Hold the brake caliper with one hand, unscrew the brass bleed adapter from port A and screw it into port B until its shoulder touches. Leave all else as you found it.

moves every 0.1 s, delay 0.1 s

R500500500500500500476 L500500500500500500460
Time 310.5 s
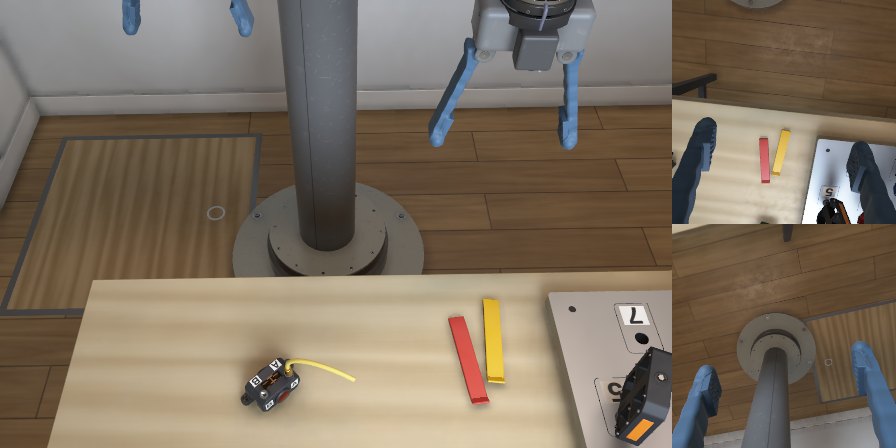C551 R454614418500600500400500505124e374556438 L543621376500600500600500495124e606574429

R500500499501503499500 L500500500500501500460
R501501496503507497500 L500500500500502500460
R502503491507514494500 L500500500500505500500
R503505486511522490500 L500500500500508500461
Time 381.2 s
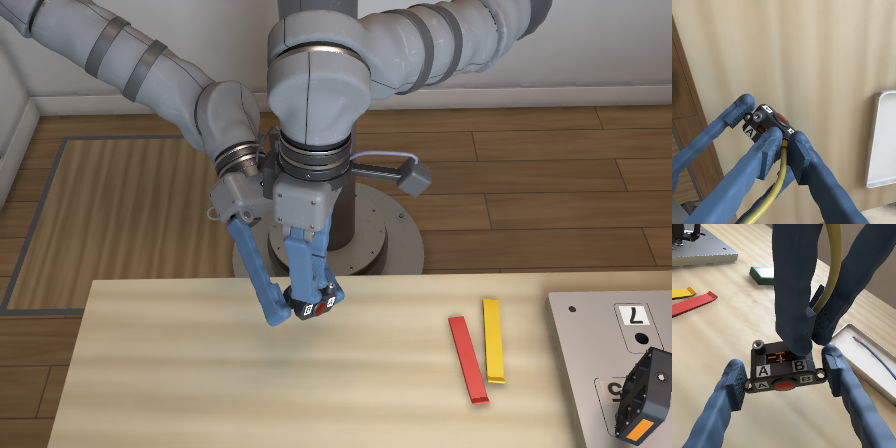C551 R490655344542537417435449444072e398586425 L491645343492598481463480409006e549603416

L501500500495566487500
L501500500494566488500
L500500500494566488500
L500500500494566488500
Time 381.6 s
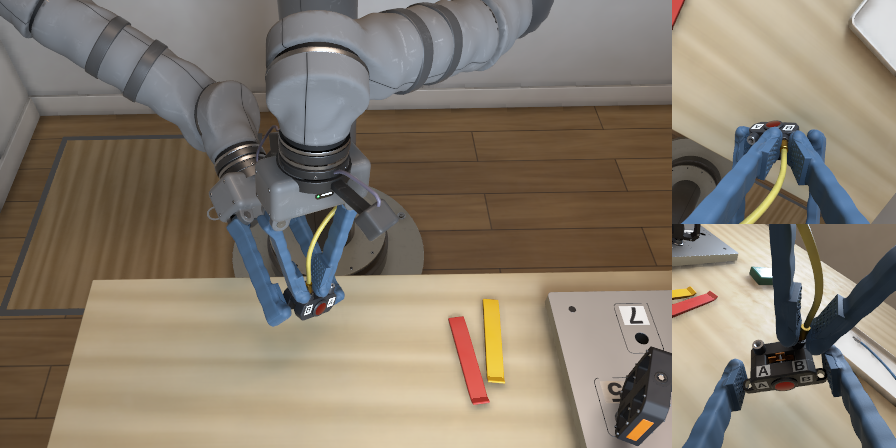C551 R490655344542537417435449444072e398586425 L491645343493598482407487465006e549602416

L500500499495566487500
L500499500495566487500
L501499500495566487500
L501500500494566488500
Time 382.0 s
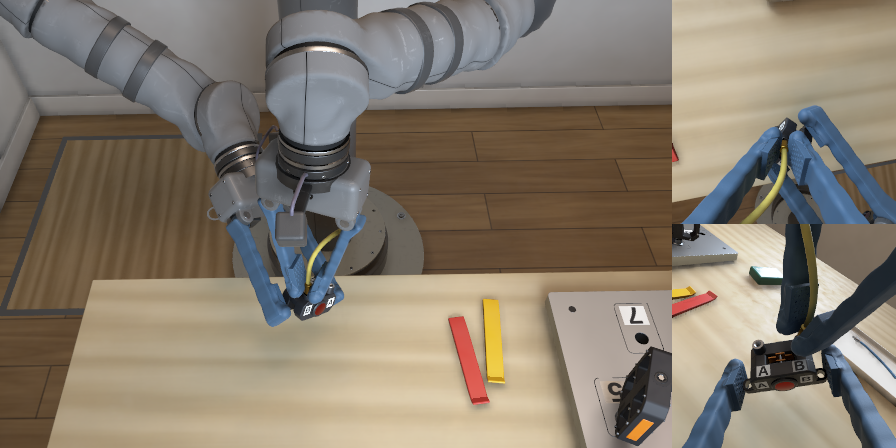C551 R490655343542537417435449444072e398586425 L491645343493598481409502542006e550602416

L500500500495563488510
L500500500496544492507
L500500500498523495500
hold
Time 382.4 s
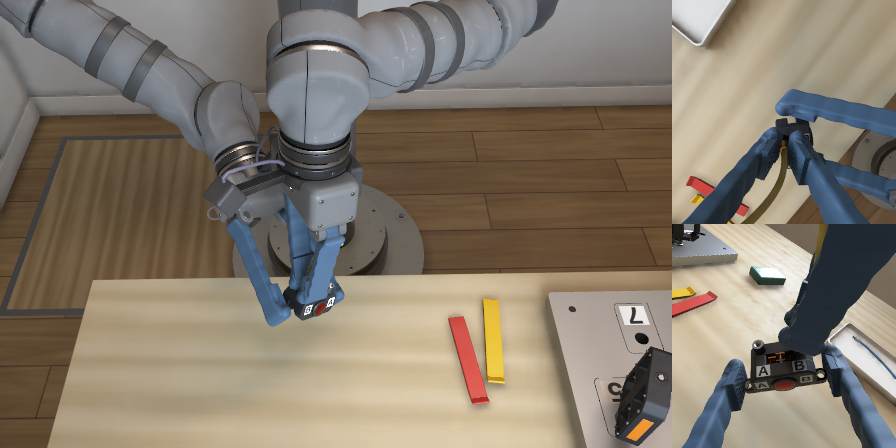C551 R490655344542537417435449444072e398586425 L491645343493598481462515591006e550602416

hold
hold
L500499500501496501500
L500499500502478505500e498503501
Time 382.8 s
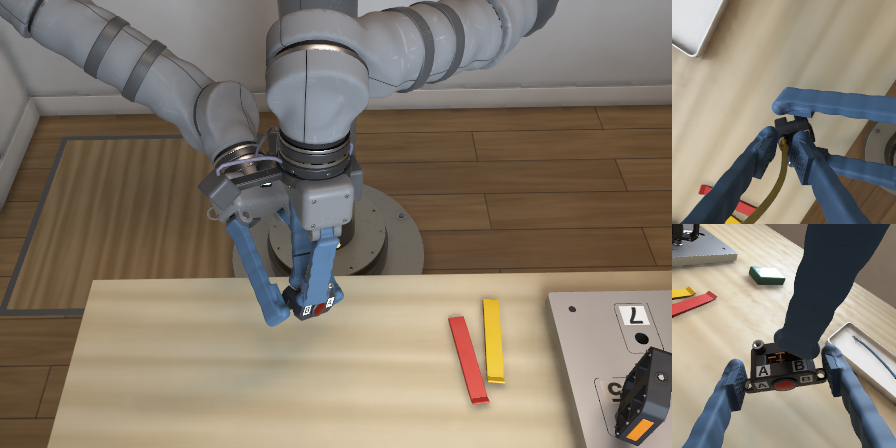C551 R490655344542537417434449444072e398586425 L491645343493598480468516593013e550602416

L500500500503457509500
L500501500504441512500
L500500500505435513500
L500499500505434513500
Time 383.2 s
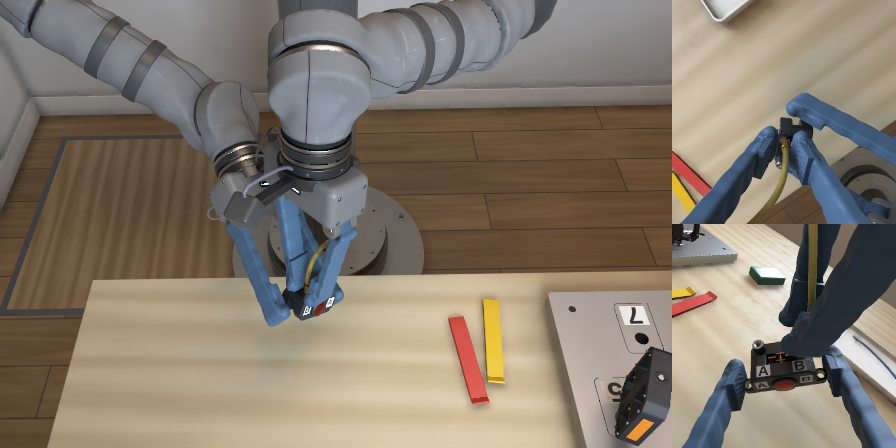C551 R490655344542537417434449444072e398586425 L491645343492598481425507566013e550603416

L500500500506434513500
L499500500506434512500
L500500500506434512500
L500500500505434512500
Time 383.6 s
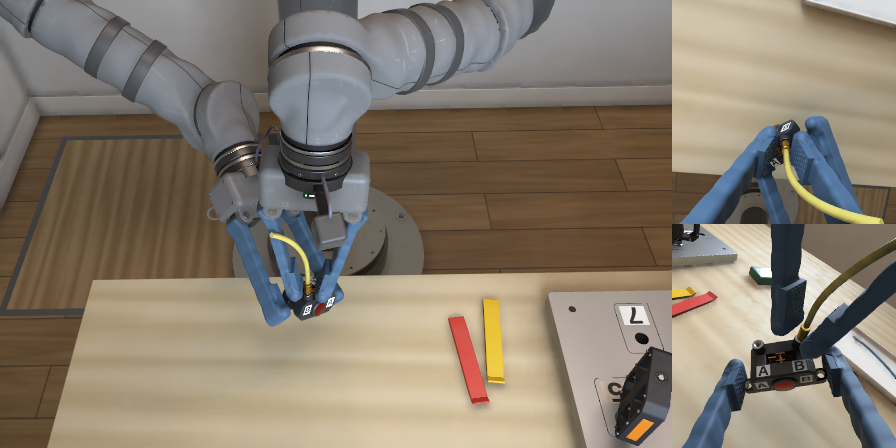C551 R490655344542537417434449444072e398586425 L491645343492598482401491493013e549603416

L500500500505434513500
L500500500505434513500
L500500500505434513500
L500500500505434513500
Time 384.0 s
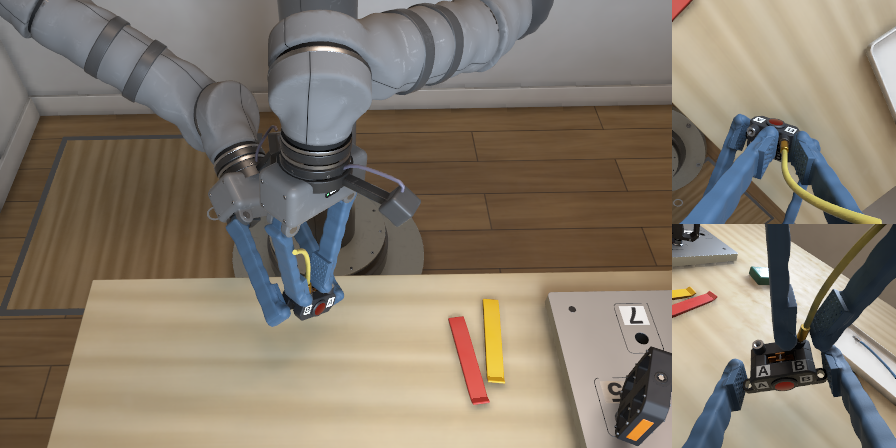C551 R490655344542537417434449444072e398586425 L491645343492598481438481424013e549603416

L500500500505434513500
L500500500506434513500e496504502
L500500500506434513500
L499500501506434512500
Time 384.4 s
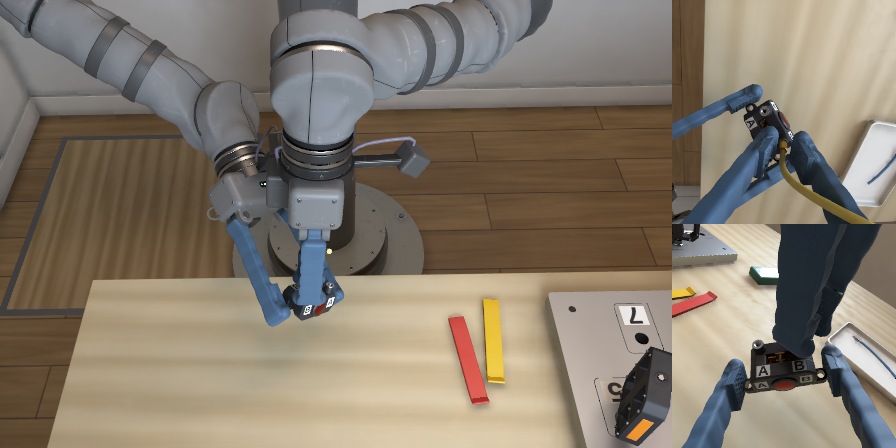C551 R490655344542537417434449444072e398586425 L491645343491598481514482402013e549604416

L500500500505434512500
L500500500505434512500
L500500500505434513500
L500500500505434513500
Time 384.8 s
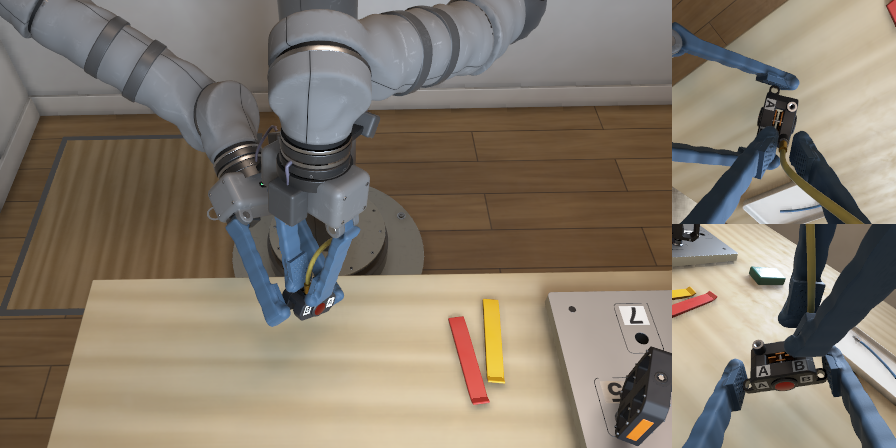C551 R490655344542537417434449444072e398586425 L491645343492598481581495441013e548605417

L500500500505434513500
L500500500505434513500
L500500500505437512500
L500500500504456509500
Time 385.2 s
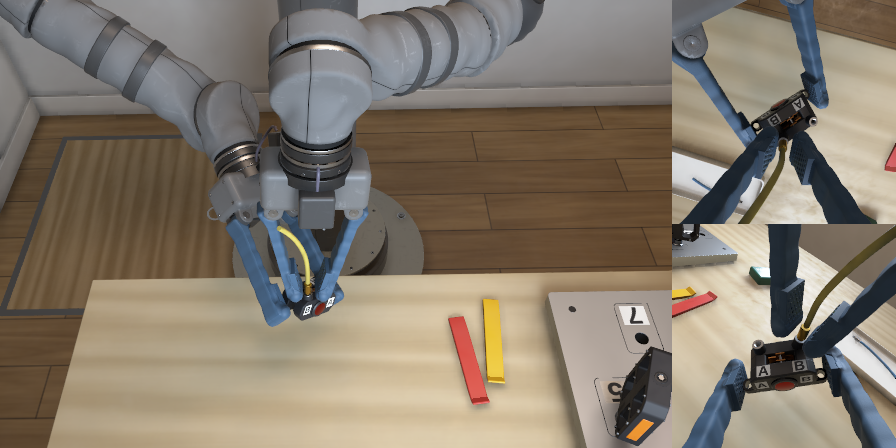C551 R490655344542537417434449444072e398586425 L491645343492598481598511517013e547606417

L500500500502477505500
hold
L500500500500499500487
hold
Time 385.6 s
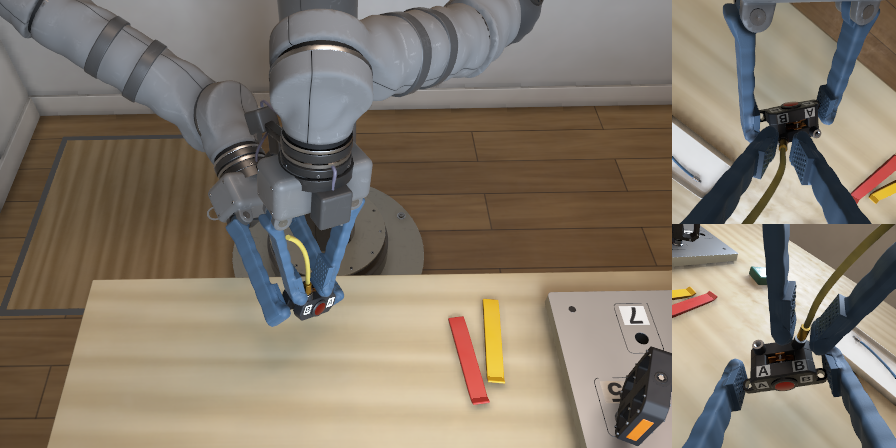C551 R490655344542537417434449444072e398586425 L491645343492598481588516545013e547606417

hold
hold
hold
hold
hold
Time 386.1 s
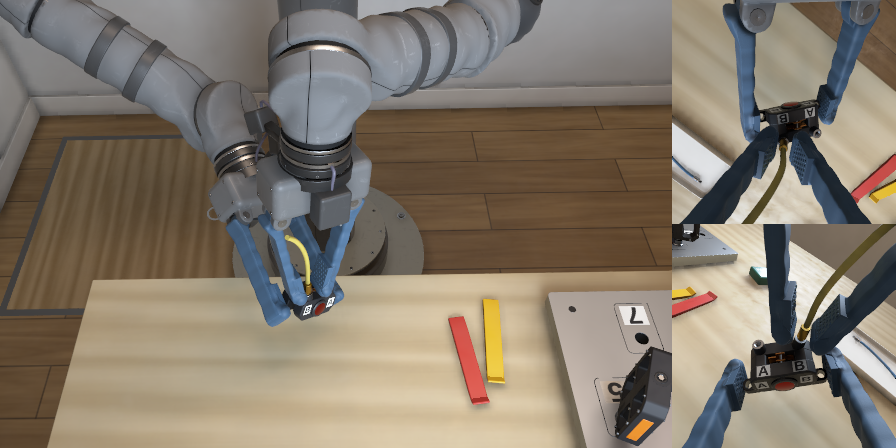C551 R490655344542537417434449444072e398586425 L491645343492598481588516544011e547606417

hold
hold
hold
L500500500498522496500
L500500500496544491500
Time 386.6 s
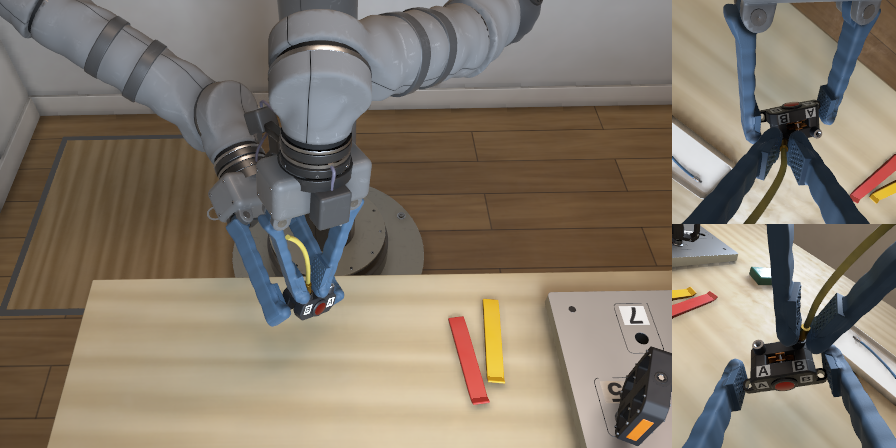C551 R490655344542537417434449444072e398586425 L491645343492598481588516544006e547606417

L500500500495561488500
L500500500495565487500
L501500500495565487500
L501499500494566487500
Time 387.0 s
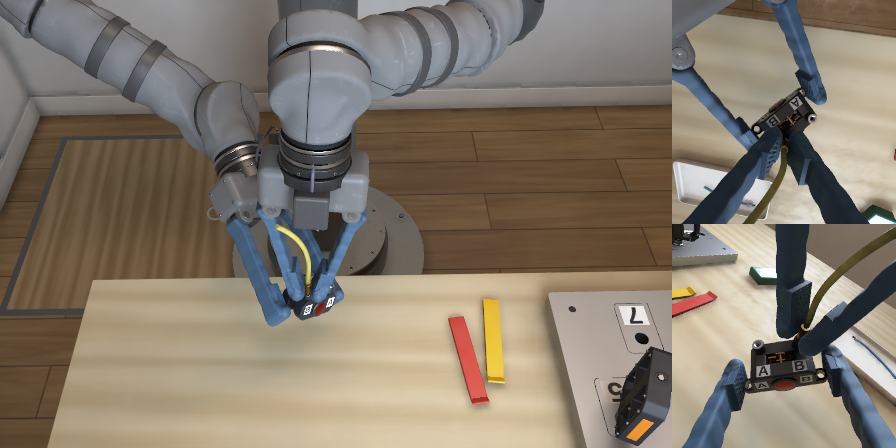C551 R490655344542537417435449444072e398587425 L491645343492598481599505486006e547605417

L501499500494566487500
L500500500494566487500
L500500500495566487500
L501500500495566487500
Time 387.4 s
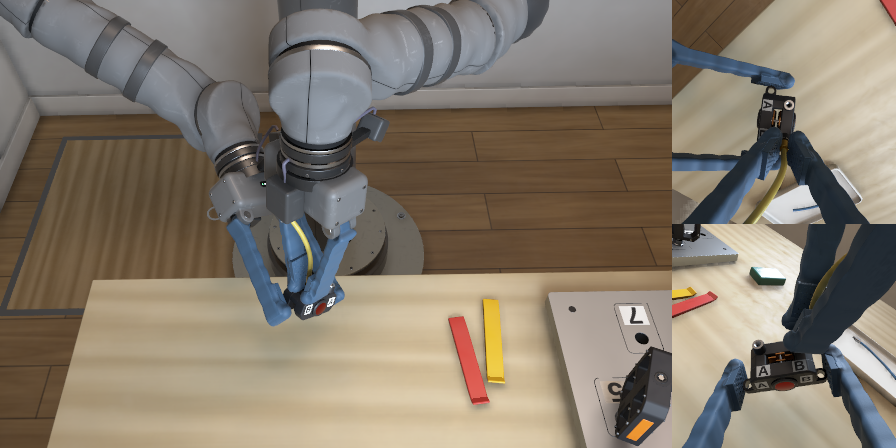C551 R490655344542537417435449444072e398586425 L491645343492598481559489420006e548604417

L501500500494566487500
L501500500494566487500
L501500500494566487500
L501500500494566487500
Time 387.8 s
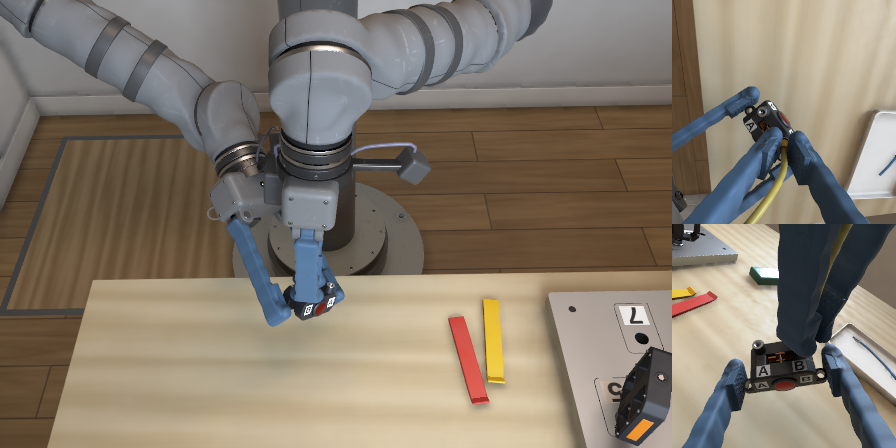C551 R490655344542537417435449444072e398586425 L491645343492598481482480404006e549603416

L501500500494566487500
L501500500494566487500
L500500500494566487500
L500500500494566487500
